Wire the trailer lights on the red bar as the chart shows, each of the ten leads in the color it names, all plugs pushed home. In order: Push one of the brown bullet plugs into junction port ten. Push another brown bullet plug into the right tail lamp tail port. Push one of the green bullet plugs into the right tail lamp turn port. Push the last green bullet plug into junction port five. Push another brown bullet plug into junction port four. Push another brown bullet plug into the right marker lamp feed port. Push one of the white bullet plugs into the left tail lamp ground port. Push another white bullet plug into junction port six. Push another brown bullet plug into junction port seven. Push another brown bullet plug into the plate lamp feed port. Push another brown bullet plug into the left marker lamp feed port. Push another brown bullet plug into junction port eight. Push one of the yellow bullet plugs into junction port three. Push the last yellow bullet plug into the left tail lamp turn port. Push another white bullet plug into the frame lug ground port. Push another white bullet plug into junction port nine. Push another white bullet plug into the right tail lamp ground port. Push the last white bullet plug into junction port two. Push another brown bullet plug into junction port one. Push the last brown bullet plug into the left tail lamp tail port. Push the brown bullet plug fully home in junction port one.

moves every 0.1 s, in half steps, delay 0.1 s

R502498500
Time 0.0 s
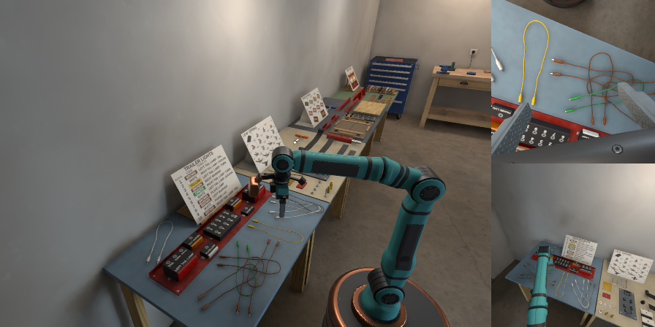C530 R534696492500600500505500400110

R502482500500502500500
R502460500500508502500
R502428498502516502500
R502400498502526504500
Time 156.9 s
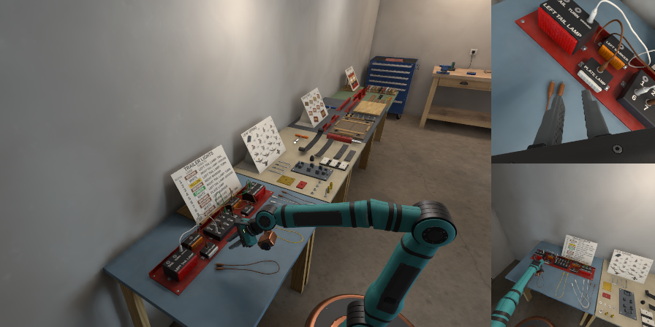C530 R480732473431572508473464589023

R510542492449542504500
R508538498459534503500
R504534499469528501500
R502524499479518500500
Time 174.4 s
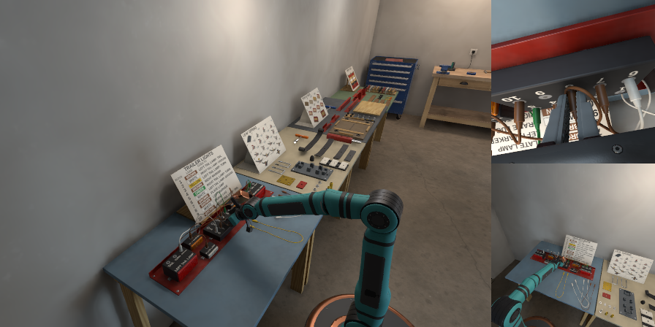C530 R470751533438568538448501415010

R501498497
R501496497
hold
hold
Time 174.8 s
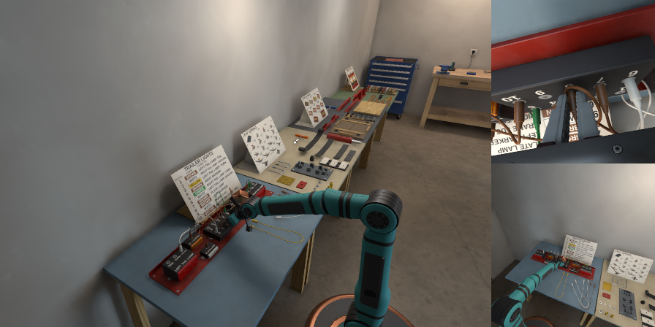C530 R470751533439570538448501415010

R501496497500500500510
hold
hold
hold
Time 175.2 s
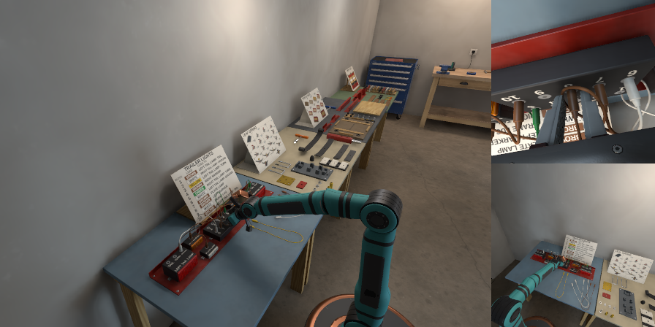C530 R470751532439570538448501415020

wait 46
R506494498
R514478491
R526458483499502503500
R539438477492510507500
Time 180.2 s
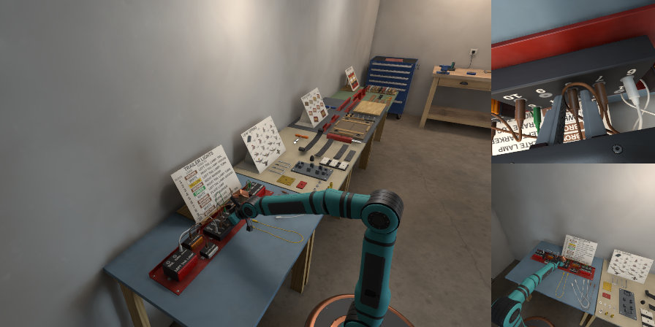C530 R471749532439570538448500415020

R549430476481520512500
R555432481464536520500
R554442485452552527500
R554454492443562532500
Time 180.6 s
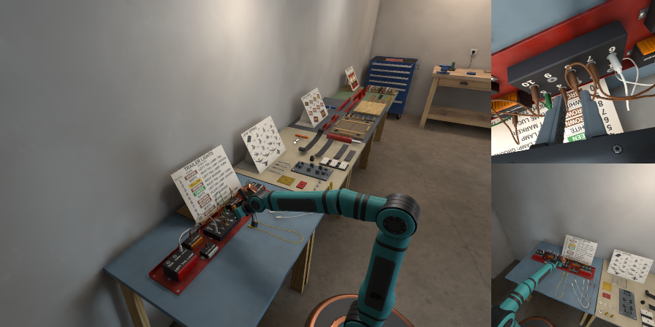C530 R479738528438570537436484425020

R552464498439566534500
R554474503437566534500
R551478507440566534500
R550486509440566533500
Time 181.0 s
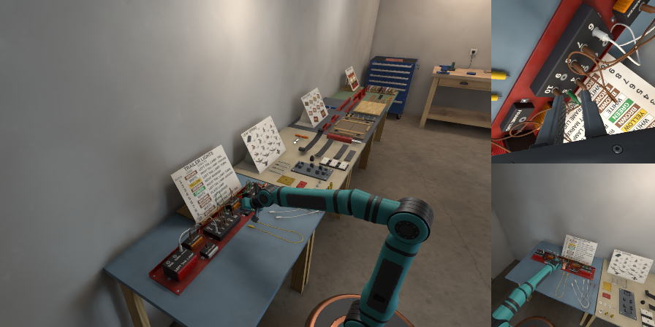C530 R488732528438570535421447468020

R550490512440566533500
R550494515438566533500
R550498517437566531503
R548502516437566531500
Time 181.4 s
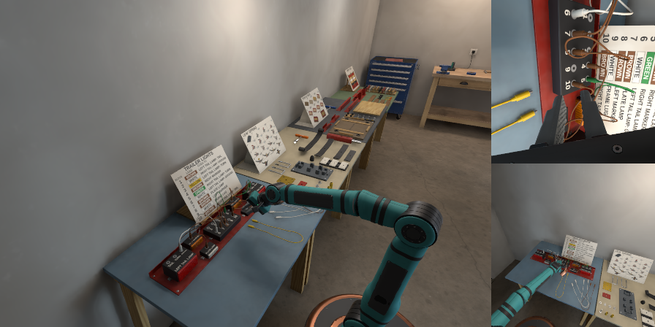C530 R497731531438570534433430523020

R547504516437566531500
R547506515439566530500
R547510516439566530500
R548514517438566530500
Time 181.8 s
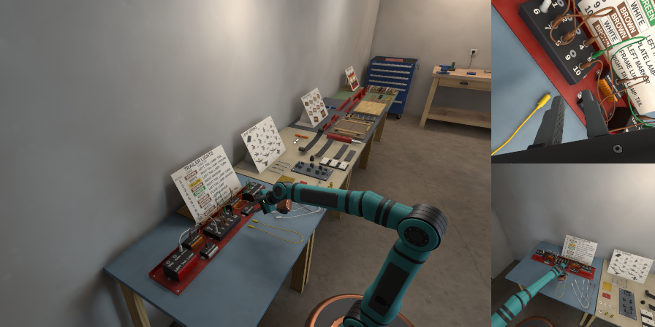C530 R505732534437571532466438571023

R548520518438566530500
R549524517439564528500
R546526515443562527500
R542528515450554523500
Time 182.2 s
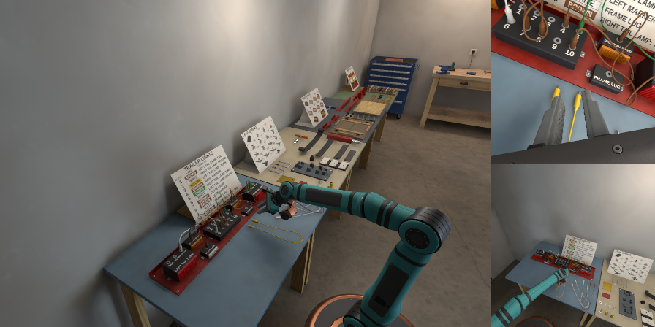C530 R513736537437572530509468594023

R538528513458546518500
R532526510467536514500
R526522507475526510500
R517512504485516507500
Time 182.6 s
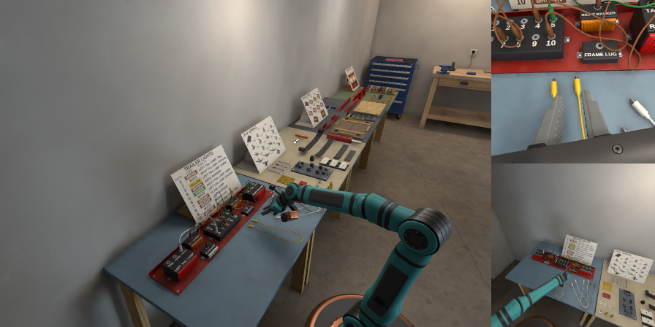C530 R520741539437572530538495592023

hold
hold
R502498499
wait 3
R493508504
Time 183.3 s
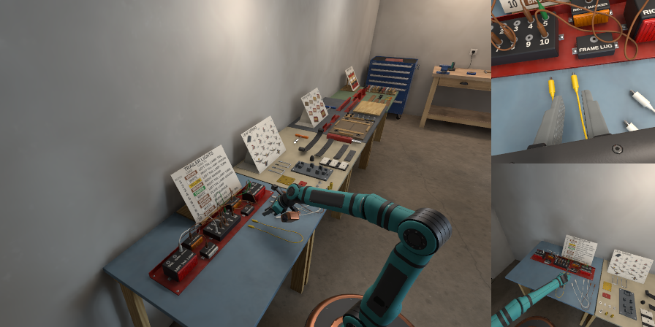C530 R521742540437572529542500591023

R481522508
R467538517
R460548521
R457554520
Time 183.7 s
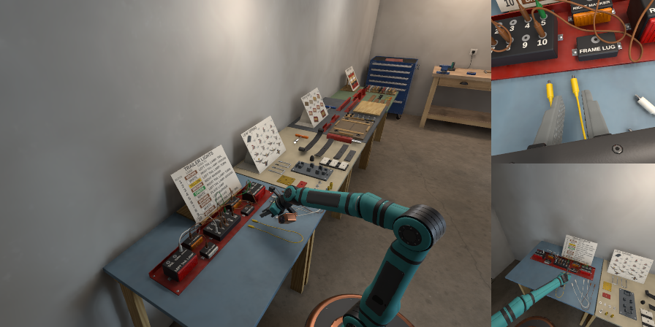C530 R517747542437572529542500591023

R459556519
R466550515
R473544512
R484532506
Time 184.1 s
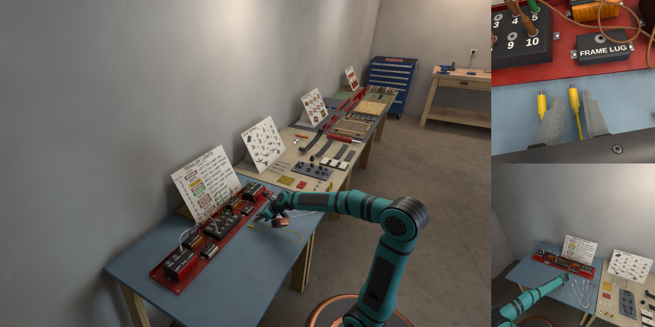C530 R510757546437572529542500591023

R490524503
R496512501
R500504500
hold
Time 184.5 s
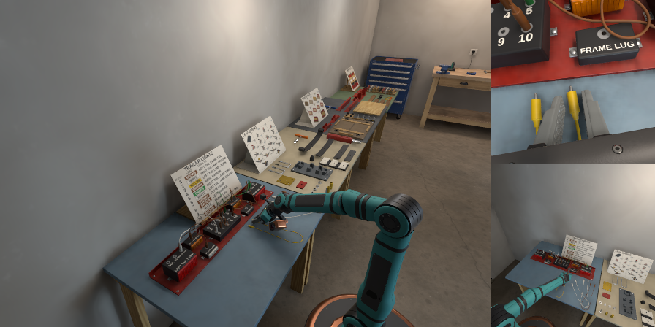C530 R508761547437572529542500591023

hold
hold
R502500499500500500477
hold
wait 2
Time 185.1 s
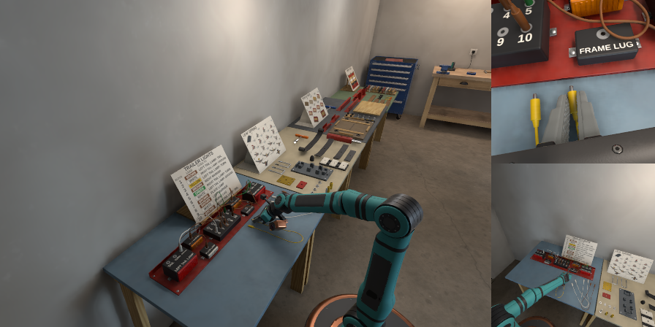C530 R508761547437572530543500590011

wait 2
R503476497
R505452496502498499500
R508418494512492490500
R506398492525484479500
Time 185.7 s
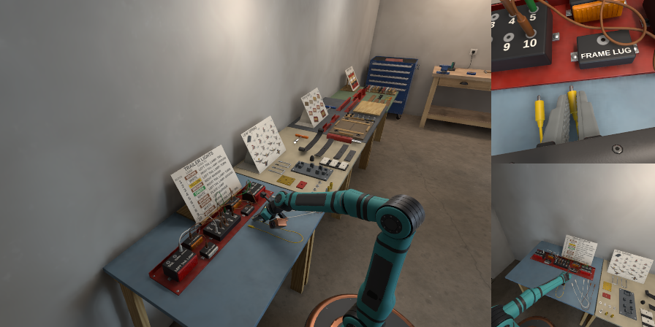C530 R508757546437572529542499591011

R494386487537476466500
R478386482545472457500
R452400474549468450500
R431420466550464446500
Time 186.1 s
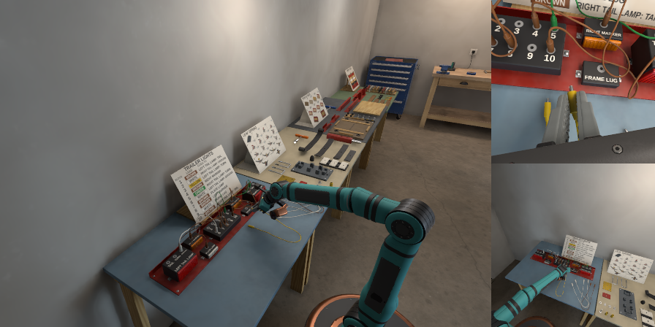C530 R506738544448577537525472593011

R415446462548460441500
R406466459546458437500
R403478458541458433500
R401484459538458430500
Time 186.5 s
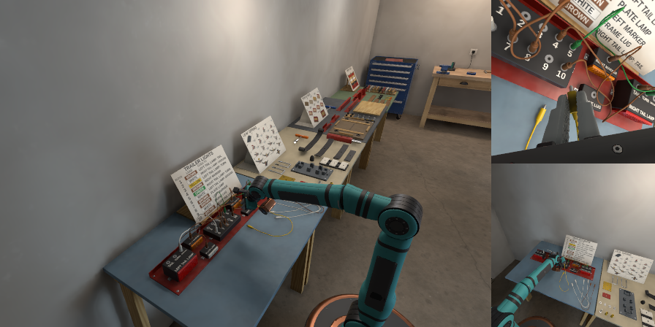C530 R491729537467580550486444582011

R402486459532458429500
R403486458528458427500
R400490459525458426500
R400498460519460424500
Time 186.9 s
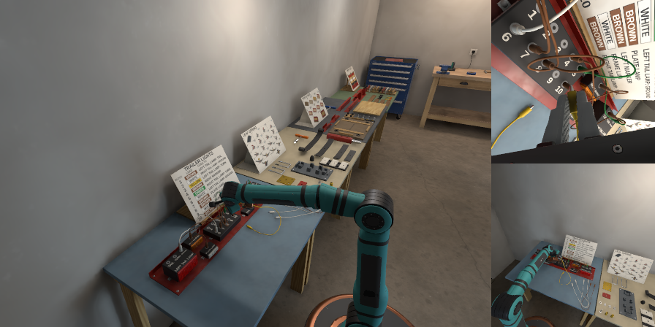C530 R473726530489579560442446561011

R406524473515462425500
R418552490511464427500
R453578516505468434500
R486588535503472442500
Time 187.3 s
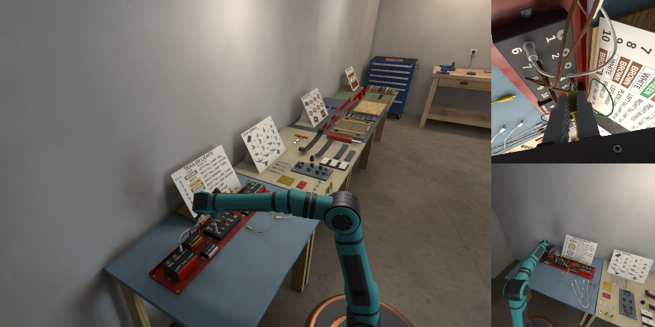C530 R456732526510574567411477539011

R511580549501482458500
R519562552501488474500
R516538548
R515518540500498496500
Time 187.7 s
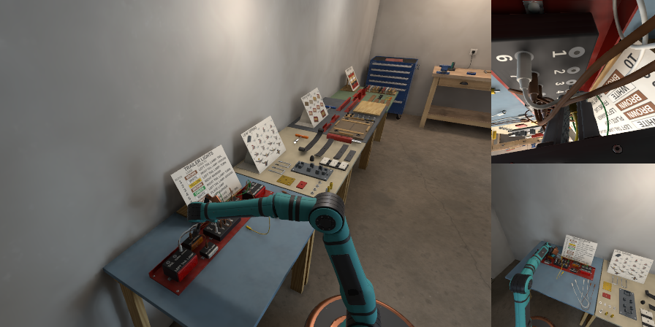C530 R457746534520570568404499529011

R511504526
hold
R502496502
hold
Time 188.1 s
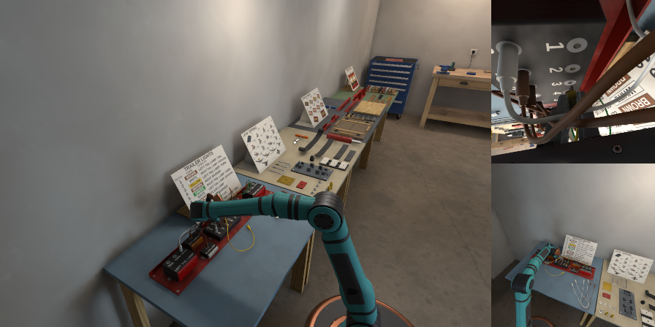C530 R458747539521570568404501528011

hold
hold
hold
R504498498500498500500
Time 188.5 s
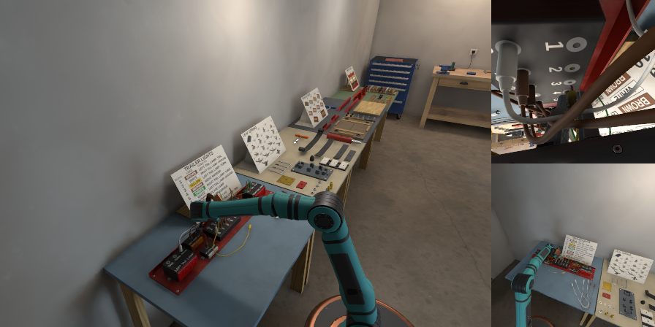C530 R458747539521570568404500528011

R504500498500498498500
R504504500
R502508500
R502510500
